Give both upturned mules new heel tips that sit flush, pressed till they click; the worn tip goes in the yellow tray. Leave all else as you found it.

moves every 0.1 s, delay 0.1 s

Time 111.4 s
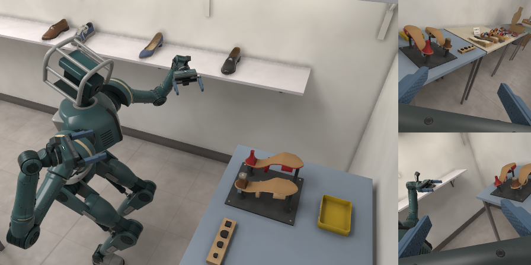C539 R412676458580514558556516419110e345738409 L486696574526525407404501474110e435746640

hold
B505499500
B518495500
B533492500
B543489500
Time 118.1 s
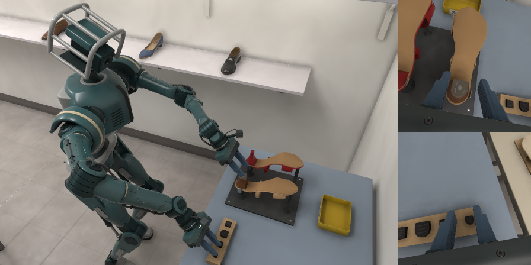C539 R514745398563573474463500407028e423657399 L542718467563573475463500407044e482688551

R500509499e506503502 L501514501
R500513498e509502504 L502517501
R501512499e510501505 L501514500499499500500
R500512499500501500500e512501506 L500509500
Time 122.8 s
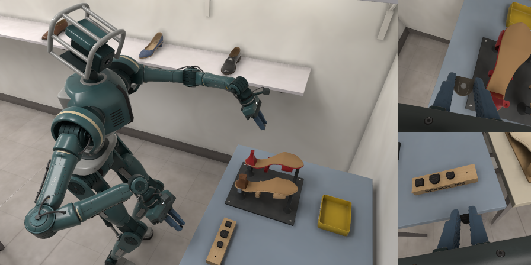C539 R485735416564573475464500407015e383702395 L569708526554583483470500404029e488683586

R532489542 L521498544501498503500
R533489544 L517499537501498502500
R533489544e558515527 L512499526501499502500
R533490543e556498521 L506500514
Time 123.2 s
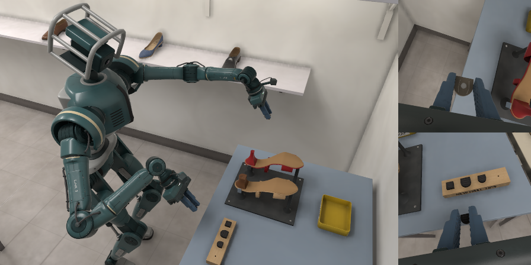C539 R498731434564573475464500407015e407719406 L577707543550585485472499404029e488680590

R533490543e553484516 L502499505
R532490543e551477516
R532489543e549474519
R533489544501500500500e547471522
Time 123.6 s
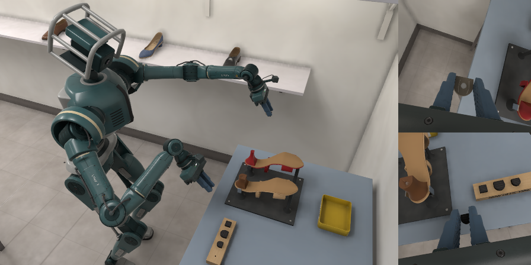C539 R512726453564573475464500407015e430715415 L578707547549586486473500404029e488679591

R532490543e543468524
R532490543e540465526
R533490544e538464531
R533490544e533468536
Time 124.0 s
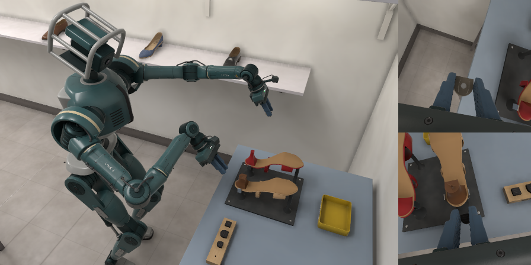C539 R526722472563573475463500407015e449701426 L578707547549586486473500404029e488679591

R532489544e528473540 L500500500
R532489543e523480544
R531490542e519486548
R525493535e514489543
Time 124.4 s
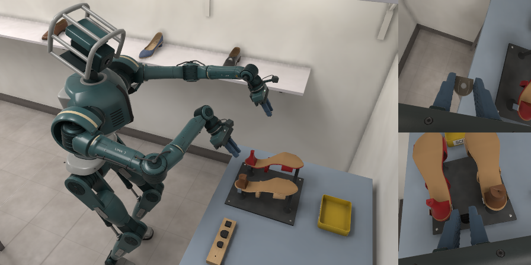C539 R539717491564573475463500407015e462689444 L578707547549586486473500404029e488679591

R518495526
R510497513
R504500505
R501501501
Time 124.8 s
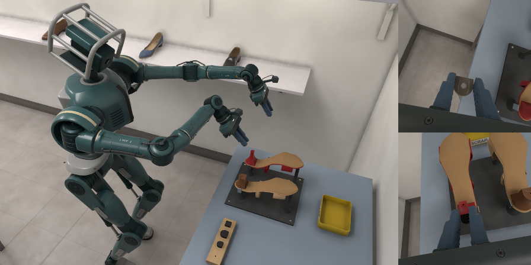C539 R547714502564573475463500407015e466685458 L578707547549586486473500404029e488679591

R500501500
hold
R506502497
R514503494
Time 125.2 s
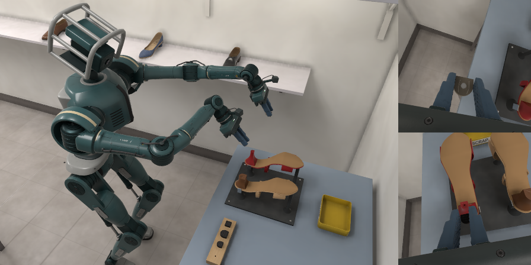C539 R548714502564573475464500407015e466685458 L578707547549586486473500404029e488679591

R518505493500501500500
R517506494
R511506497
R506505498
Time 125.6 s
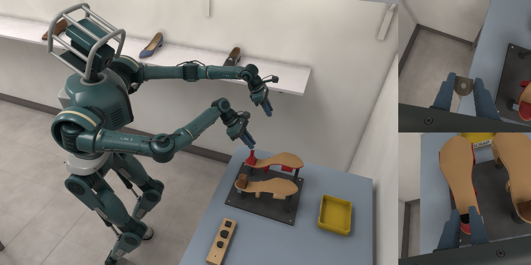C539 R555717500563573474463500407015e466685461 L578707547549586486473500404029e488679591

R502505500
R501505500
R501506500e500497499
R501507500e500494498
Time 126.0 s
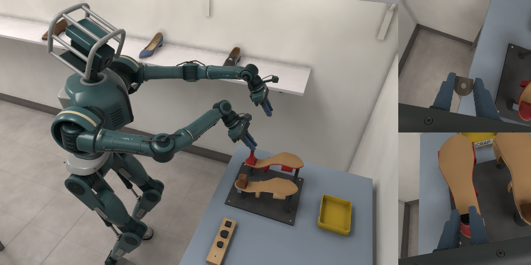C539 R556719500564573475463500407015e466685462 L578707547549586486473500404029e488679590

R500506499e500497498
R500505499e500500499
Re500501500
hold
hold
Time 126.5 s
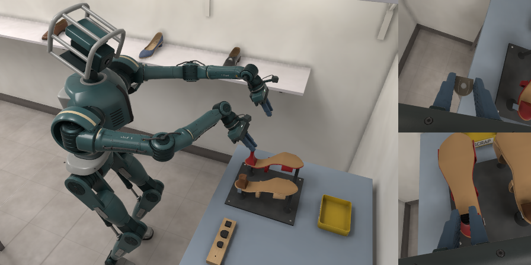C539 R556720500564573475463500407015e466684462 L578707547549586486473500404029e488679591

R500506499
R500510499
R500513499
R500515499
R500514499
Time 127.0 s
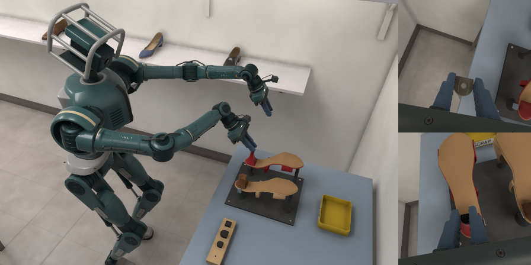C539 R556721500565572475463501407015e466684462 L578707547549586486473500404029e488679591

hold
hold
R500508499
R500505499
R499502499
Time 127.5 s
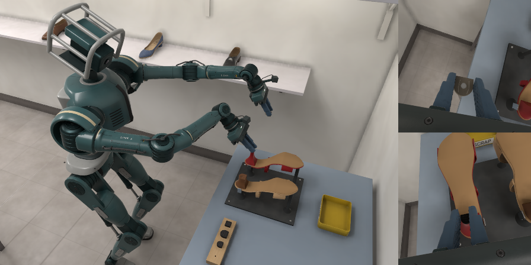C539 R556721500565572474463500407015e466685462 L578707547549586486473500404029e488679591

R499499500
R499498500
hold
hold
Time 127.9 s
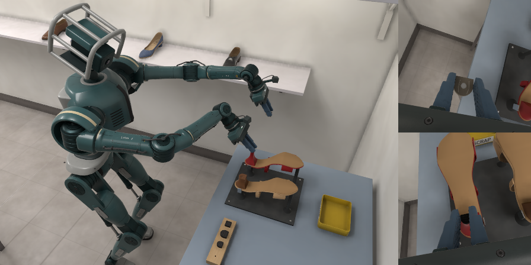C539 R556721500564573475463500407015e466684462 L578708547549586486473500404029e488679591

R499498500500500500513
hold
hold
hold
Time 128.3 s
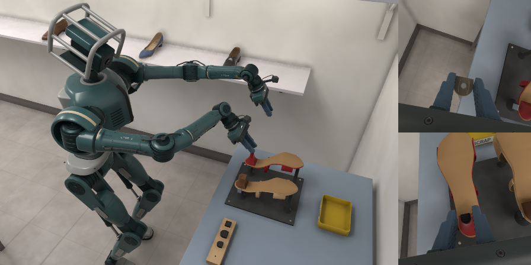C539 R556721500564573475463500407028e466684461 L578707547549586486473500404029e488679591

R500494498
R498484496
R493481486500500500513
R486488470500500501500
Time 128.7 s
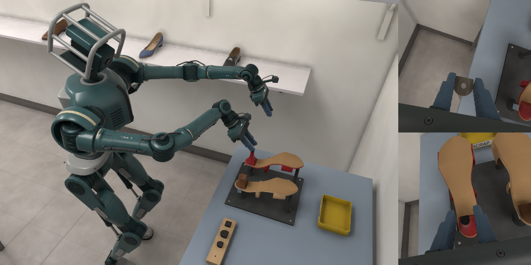C539 R555716498564573475463500407028e466683460 L578707547549586486473500404029e488679591

R480497456
R477502452500501501500
R476504451
R477505453500500502500
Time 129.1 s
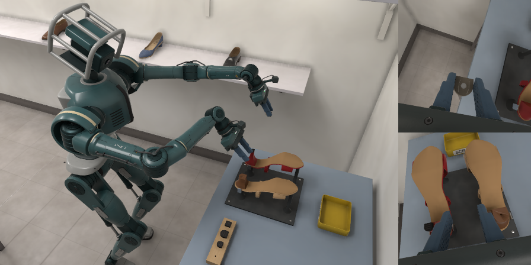C539 R547715480563573474462500407041e462683442 L578707547549586486473500404029e488679591

R478507452
R479509452
R479513452500501501500
R480516453
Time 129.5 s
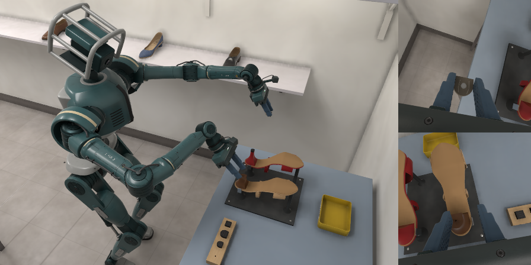C539 R538718460562574474462499407041e452685423 L578707547549586486473500404029e488679591

R481521455
R483524456
R485528458
R486530459500500501500
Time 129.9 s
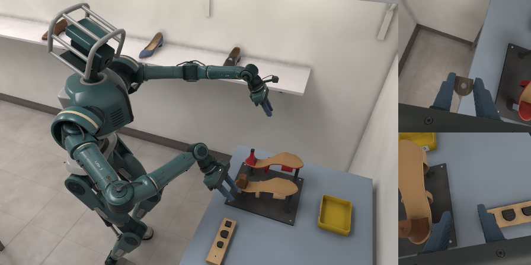C539 R530727440561574474462499408041e439689409 L578707547549586486473500404029e488679591

R487532461
R487532462
R488528467
R492520475
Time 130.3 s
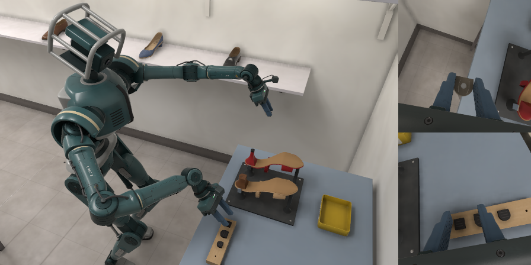C539 R525741423561575474462499408041e427692402 L578707547549586486473500404029e488679591

R495512485
R498505494
hold
R500500500
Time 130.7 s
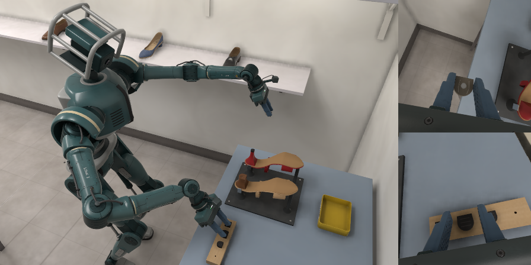C539 R523745418561575474462499408041e422694400 L578707547549586486473500404029e488679591

hold
R500504500
R500511502501500500500
R501516503
R501517503e502504502
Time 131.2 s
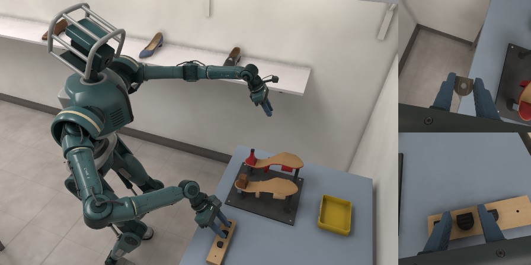C539 R523748418561575475462500408041e423694400 L578707547549586486473500404029e488679591

R500512502
R500506501
hold
R500500500501499500500
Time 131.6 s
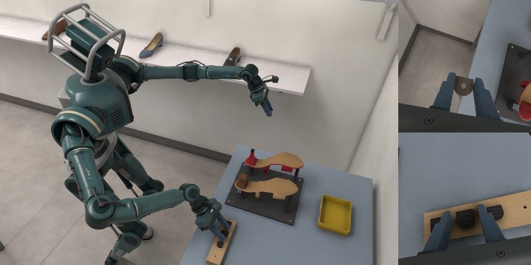C539 R524753419561575475462500408041e423696401 L578707547549586486473500404029e488679591

hold
R500499499500500500500
R500500499500500500460
R500500500
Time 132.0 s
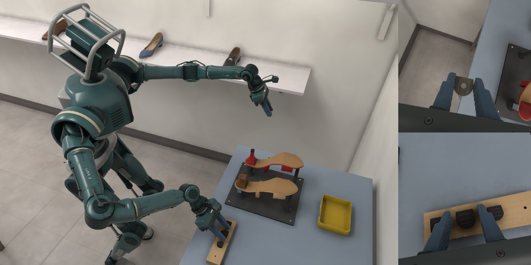C539 R524752419561575476463500407041e423696401 L578707547549586486473500404029e488679590

hold
hold
hold
hold
R500497500
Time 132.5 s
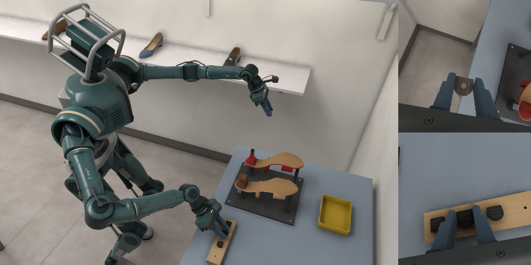C539 R524752419561575476463501407027e423696401 L578707547549586486473500404029e488679590

R500491500
R500486500
R500486500
R500490500
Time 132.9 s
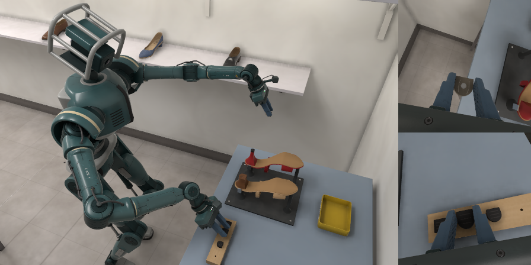C539 R524749419561575476463501407027e423695400 L578707547549586486473500404029e488679590

hold
R500499500
hold
hold
R502491510
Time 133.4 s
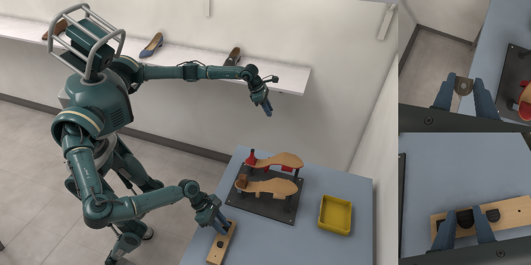C539 R523746419561575476463501407027e423694400 L578707547549586486473500404029e488679590

R504481522
R505472534499500499500
R506467539
R507464544e526490513
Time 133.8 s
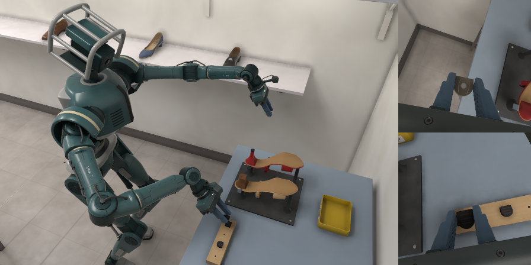C539 R525738429562575475463500407027e426693401 L578707547549586486473500404029e488679590

R508466545e530488517
R510471547
R512475550
R515482551
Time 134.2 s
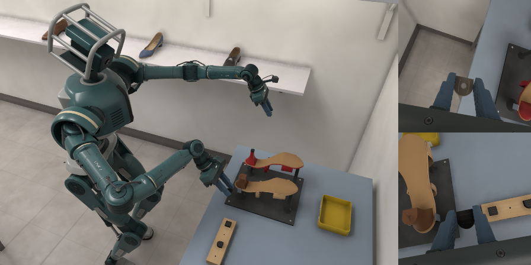C539 R528725446562575475463500407027e438689409 L578707547549586486473500404029e488679590

R516488550
R514494540
R510498528
R505499514500500499500
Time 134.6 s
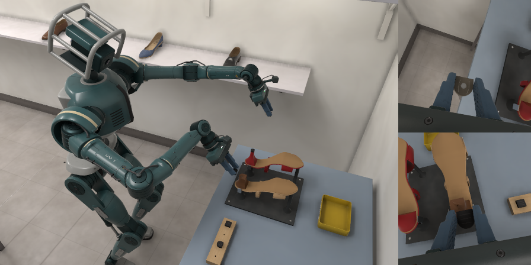C539 R534719468561575475462500407027e452688423 L578707547549586486473500404029e488679590

hold
R500500500
hold
R502501499
R508501496
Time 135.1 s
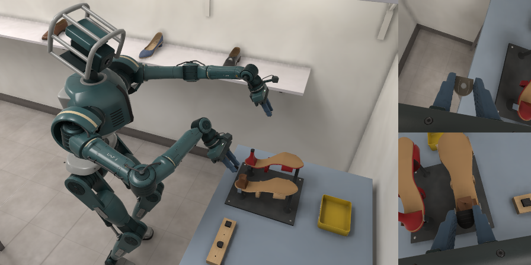C539 R535719471562574475462500407027e454688426 L578707547549586486473500404029e488679590

R515502493
R517503492
R516505493
R510505496
